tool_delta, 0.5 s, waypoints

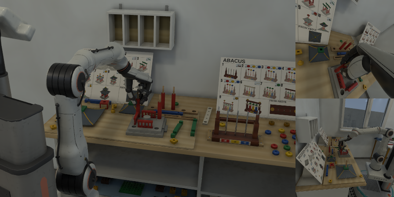R -44 625 1446, 2 100 1, 81 -2 59, 9, tips 21 51 176, 34 83 178, 8 80 178, -15 61 79, -32 59 72. Base. Camera 751, 0 39 92, 100 -1 0

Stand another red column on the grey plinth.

R500501510500500500491t500509497i499494498m500496498r500500500l501500501
